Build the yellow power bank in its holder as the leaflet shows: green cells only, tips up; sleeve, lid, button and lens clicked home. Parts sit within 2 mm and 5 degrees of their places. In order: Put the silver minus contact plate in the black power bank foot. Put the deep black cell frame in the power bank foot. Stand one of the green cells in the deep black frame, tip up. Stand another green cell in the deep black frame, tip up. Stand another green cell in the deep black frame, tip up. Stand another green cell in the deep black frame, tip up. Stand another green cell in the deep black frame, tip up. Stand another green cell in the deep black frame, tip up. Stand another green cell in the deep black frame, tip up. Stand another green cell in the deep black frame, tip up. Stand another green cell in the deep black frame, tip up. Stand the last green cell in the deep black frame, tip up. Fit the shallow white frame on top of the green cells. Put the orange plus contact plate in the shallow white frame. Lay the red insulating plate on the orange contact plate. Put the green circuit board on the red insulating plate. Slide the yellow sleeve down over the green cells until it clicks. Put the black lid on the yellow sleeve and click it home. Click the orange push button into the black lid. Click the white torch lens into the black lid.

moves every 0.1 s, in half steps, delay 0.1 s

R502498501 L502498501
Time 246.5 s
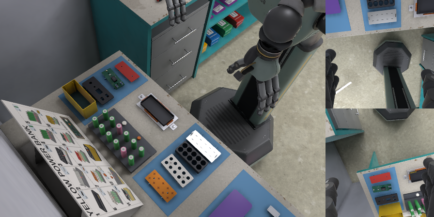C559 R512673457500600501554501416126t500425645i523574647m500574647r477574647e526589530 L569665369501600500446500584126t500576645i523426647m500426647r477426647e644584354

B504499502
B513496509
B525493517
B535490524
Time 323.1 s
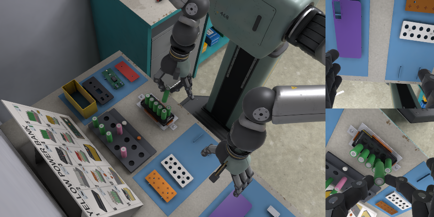C559 R516708394484598487599515496013t500483645i523577645m500514646r477583644e477607446 L554702322500600501432499573123t500571645i523431647m500431647r477431647e626609324

R498554499e497532476
R497536501e497520486
R499514502
hold
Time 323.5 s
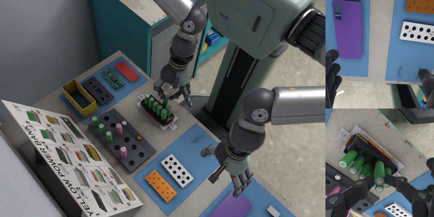C559 R516717393484598487599515497013t500483645i523577645m500514646r477583644e477611443 L554702322500600501432499573123t500571645i523431647m500431647r477431647e626609324

hold
hold
R498504496
R499508490499500502500
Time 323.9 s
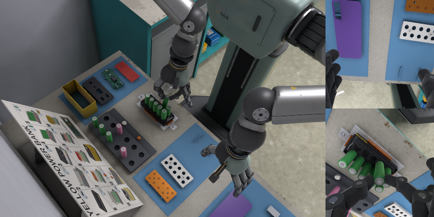C559 R515717393484598487599515497013t500483645i523577645m500514646r477583644e477612442 L554702322500600501432499573123t500571645i523431647m500431647r477431647e626609324

R502506494
R503504502
R503502507
R503500507
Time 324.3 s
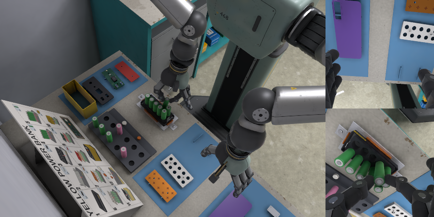C559 R516719392484598487599516497013t500483645i523577645m500514646r477583644e477612441 L554702322500600501432499573123t500571645i523431647m500431647r477431647e626609324

R497500501505500492500
R492500495512500486500
R490500493512500486500
R493500496509500489500
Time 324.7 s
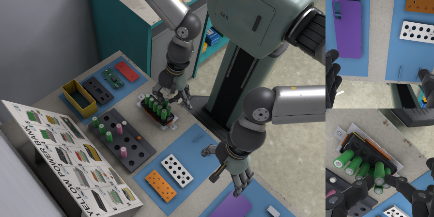C559 R515719391491599493600509497013t500483645i523577645m500514646r477583644e475615443 L554702322500600501432499573123t500571645i523431647m500431647r477431647e626609324

hold
R500498500501500498500
hold
R501498503
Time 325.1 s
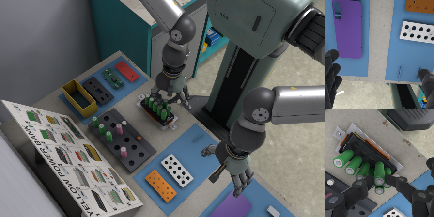C559 R514719391494600496600506497013t500483645i523577645m500514646r477583644e475615443 L554702322500600501432499573123t500571645i523431647m500431647r477431647e626609324

hold
hold
R497500501502500497500
R496502499506500494500t500508497m500488496r500504497
R496502499506500494500t500503499m500496499r500502499
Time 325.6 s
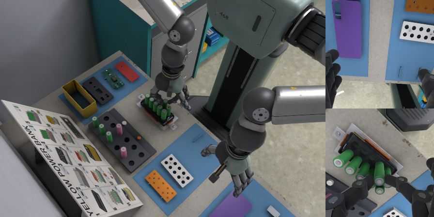C559 R514719390495600497600505497013t500483645i523577645m500514646r477583644e474616443 L554702322500600501432499573123t500571645i523431647m500431647r477431647e626609324

R497500498503500495500t500499500m500501500r500501500
hold
Rt500499500m500500499
Rt500499500m500500499
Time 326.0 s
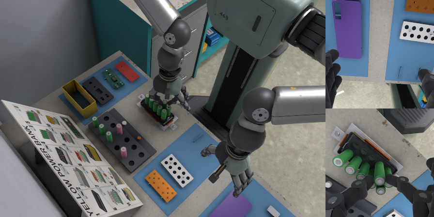C559 R514720390498600500600502497017t500482645i523577645m500516647r477584643e474617443 L554702322500600501432499573123t500571645i523431647m500431647r477431647e626609324

R501496503t500497500i500505498m500503500r500503498
R497484501501500498500t500493500i500511495m500507500r500508495
R491470496t500495500i500514492m500506500r500513491
R466476482t500497500i500514492m500503500r500513491
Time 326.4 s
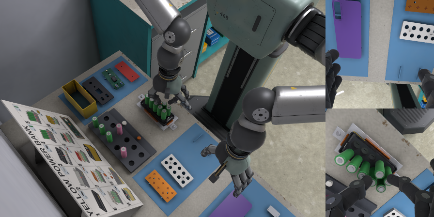C559 R513718389499600500600501497024t500478645i523584642m500520647r477589640e474616443 L554702322500600501432499573123t500571645i523431647m500431647r477431647e626609324

R440490468i500513491r500509493e502496501
R425498458i500510492e503500495
R419500452r500505496
R418500451i500507494
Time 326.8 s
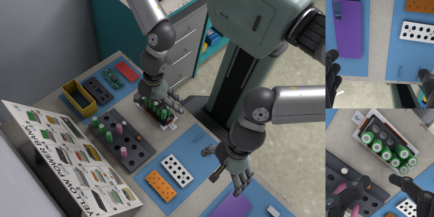C559 R500715381499600501600501497028t500476645i523597634m500522647r477599632e474614444 L554702322500600501432499573123t500571645i523431647m500431647r477431647e626609324

R419500452
R418500451i500504496r500502498
R419500452i500502498
R423500454r500502498e525512459
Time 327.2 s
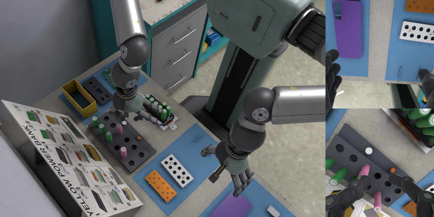C559 R480716368500600501600500497028t500476645i523602630m500522647r477600631e477618438 L554702322500600501432500573123t500571645i523431647m500431647r477431647e626609324

R428502460r500503497
R446512469
R468528484
R484534495
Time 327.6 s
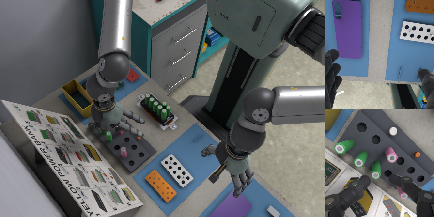C559 R468718361500600501600500497028t500476645i523603629m500522647r477600631e480621432 L554702322500600501432499573123t500571645i523431647m500431647r477431647e626609324

R497532501
R501520503
hold
hold
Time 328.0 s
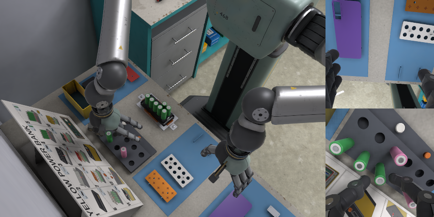C559 R467724360500600501600500497028t500476645i523603629m500522647r477600631e480625430 L554702322500600501432499573123t500571645i523431647m500431647r477431647e626609324

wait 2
Rt500502500m500498500r500502498
Rt500505500m500495500
Rt500505500
Rt500505500m500495500
Rt500505500m500495500
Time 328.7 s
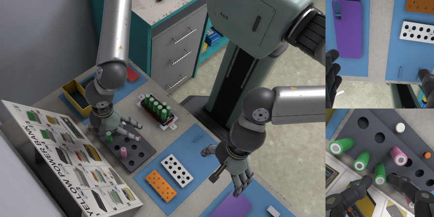C559 R467724360500600501600500497019t500481645i523603629m500517647r477600632e480625430 L554702322500600501432499573123t500571645i523431647m500431647r477431647e626609324

Rt500505500m500495500
Rt500501500m500499500
Rt500504498i500498502m500493497r500502498
Rt500508496i500494505m500487494r500499501
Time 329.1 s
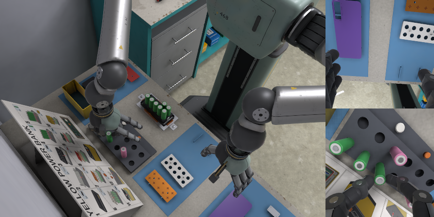C559 R467724360500600501600500497016t500483645i523603629m500516647r477600632e480625430 L554702322500600501432499573123t500571645i523431647m500431647r477431647e626609324

Rt500511496m500483493r500496504
Rt500510496i500494505r500494505
R502486504i500494505r500493505
R502470504i500494505r500494505
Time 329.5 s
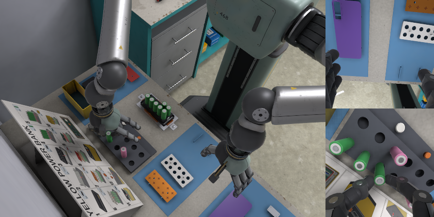C559 R467724360500600501600500497013t500484645i523597634m500514646r477595636e480625430 L554702322500600501432499573123t500571645i523431647m500431647r477431647e626609324

R499454504i500493505
R502440504r500496502
R506420506
R515412514i500497502r500501499
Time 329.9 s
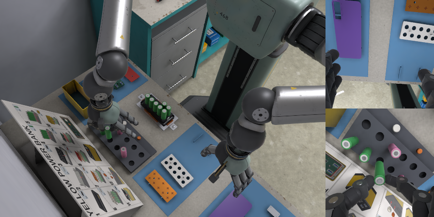C559 R467710360500600501600500497013t500484645i523589640m500514646r477585642e482618432 L554702322500600501432499573123t500571645i523431647m500431647r477431647e626609324

R542440537499500502500
R573478560497500505500e473466559
R584496569494500506500e472476561
R586498569495500504500e478484552
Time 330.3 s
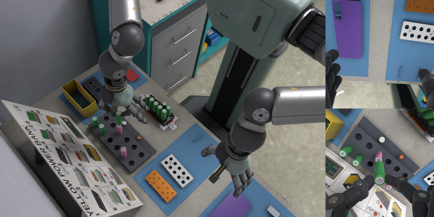C559 R481703371496600498600504497013t500484645i523587641m500514646r477584643e477609444 L554702322500600501432499573123t500571645i523431647m500431647r477431647e626609324

R588500570495500504500e482488541
R586500569495500504500e487488534
R585500571494500506500
R583500571493500507500
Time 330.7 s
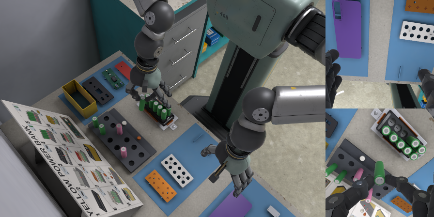C559 R497703384492599494600508497013t500484645i523587641m500514646r477584643e474607452 L554702322500600501432499573123t500571645i523431647m500431647r477431647e626609324

R576504569492500509500
R566512563492500509500e509488497
R540534538496500507500
R515556514
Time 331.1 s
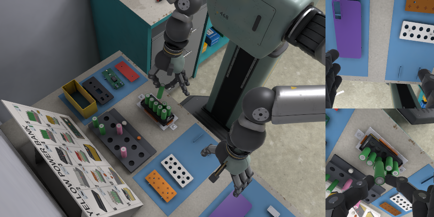C559 R512705397485598486599515496013t500484645i523587641m500514646r477584643e475604454 L554702322500600501432499573123t500571645i523431647m500431647r477431647e626609324

R501558503501500498500
R496548499
R497524501
R499506504
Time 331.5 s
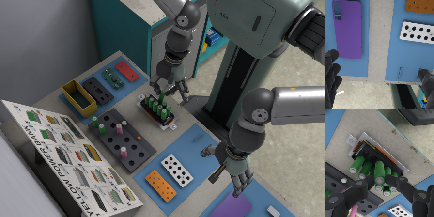C559 R512717398485598487599515496013t500484645i523587641m500514646r477584643e474611448 L554702322500600501432499573123t500571645i523431647m500431647r477431647e625609324

hold
R501498503
R500498500
R497502493
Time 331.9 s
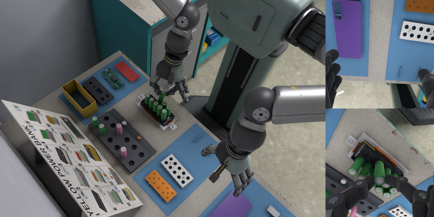C559 R512717398485598487599515496013t500484645i523587641m500514646r477584643e474611448 L554702322500600501432499573123t500571645i523431647m500431647r477431647e626609324

R498506489498500499500
R500506493
R503504499
R504502505
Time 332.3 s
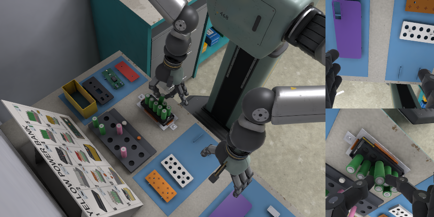C559 R512718396485598487599514496013t500484645i523587641m500514646r477584643e474613447 L554702322500600501432499573123t500571645i523431647m500431647r477431647e626609324

R503502507501500498500
R497500501505500492500
R490500493512500486500
R490500493512500486500
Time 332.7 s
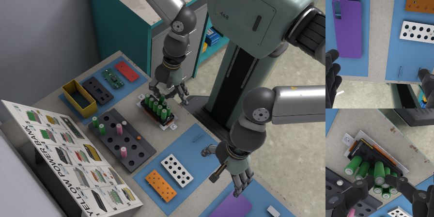C559 R512719396489599490599511497013t500484645i523587641m500514646r477584643e473614447 L554702322500600501432499573123t500571645i523431647m500431647r477431647e626609324

R493500496509500489500
hold
R499498502501500498500
R501498503
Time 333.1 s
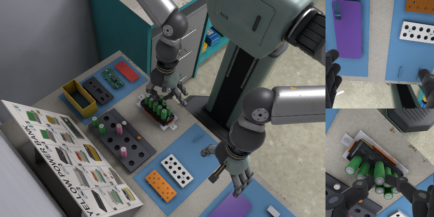C559 R511719394496600496600504497013t500484645i523587641m500514646r477584643e471616449 L554702322500600501432499573123t500571645i523431647m500431647r477431647e626609324

hold
hold
hold
R498500499502500497500
R497502498506500494500t500507497m500488495r500504498e502502497
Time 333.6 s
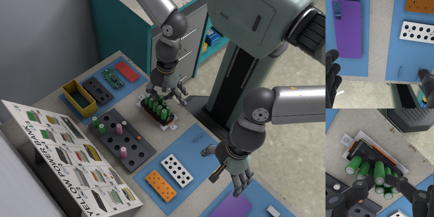C559 R511719394496600496600504497013t500484645i523587641m500514646r477584643e471616449 L554702322500600501432499573123t500571645i523431647m500431647r477431647e626609324

R496502499506500494500t500503499m500496499r500501499e502500497
R496500499505500496500t500499500m500501500r500499500
Rr500499501
Rt500499500
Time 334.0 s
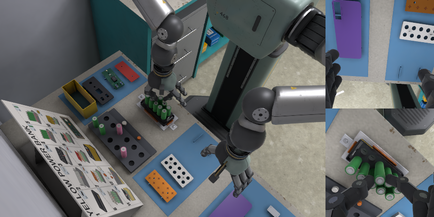C559 R510720394500600500600500497016t500483645i523587641m500516647r477584643e471616448 L554702322500600501432499573123t500571645i523431647m500431647r477431647e626609324

Rt500499500m500500499
R501496503t500497500i500503498m500503500r500502499
R497482501t500494500i500507495m500506500r500508495
R491470496i500508494r500509494
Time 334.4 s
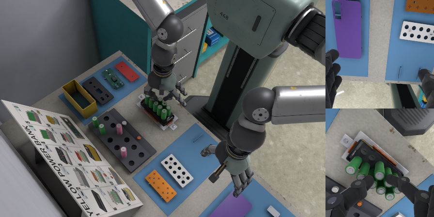C559 R510719394500600501600500497019t500481645i523588641m500518646r477586642e471616448 L554702322500600501432499573123t500571645i523431647m500431647r477431647e626609324

R465476484501500503500i500509494m500503500r500512491
R436490470i500509492r500508493
R421498460500500500500i500507494r500505496
R416500457r500506495e502504494
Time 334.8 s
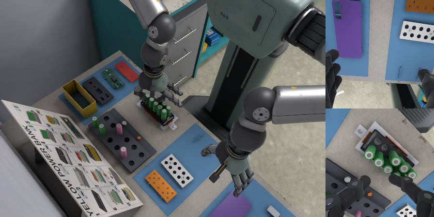C559 R500715388499600501600501497028t500476645i523598633m500522646r477597634e471614449 L554702322500600501432499573123t500571645i523431647m500431647r477431647e626609324

R413500457i500503498
R412500456
R413500457i500504496
R415500458
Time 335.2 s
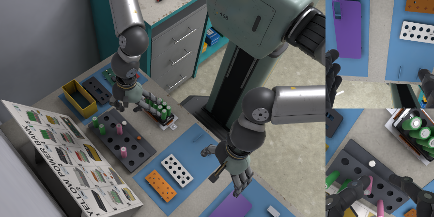C559 R481716378500600501600500497028t500476645i523600632m500522646r477602630e472616447 L554702322500600501432499573123t500571645i523431647m500431647r477431647e626609324

R418500461
R424502462
R444514473
R465528484
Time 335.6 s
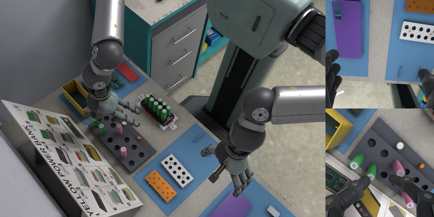C559 R463717368500600501600500497028t500476645i523602629m500522646r477602630e475621438 L554702322500600501432500573123t500571645i523431647m500431647r477431647e626609324

R484534495e506522480
R497534501
R501520503
hold
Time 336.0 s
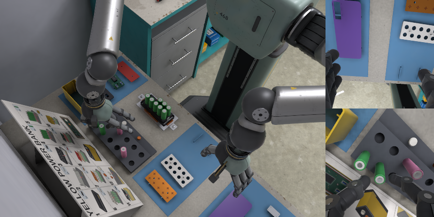C559 R461724367500600501600500497028t500476645i523602629m500522646r477602630e476624436 L554702322500600501432499573123t500571645i523431647m500431647r477431647e626609324

hold
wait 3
R502498504
hold
hold
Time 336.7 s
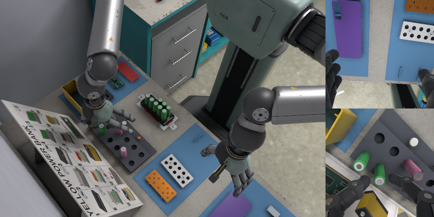C559 R461724367499600501600501497028t500476645i523602629m500522646r477602630e476624436 L554702322500600501432499573123t500571645i523431647m500431647r477431647e626609324

hold
Rt500503500m500497500
R501498503t500505500m500495500
hold
Rt500505500m500495500
Rt500505500m500495500
Rt500505500m500495500
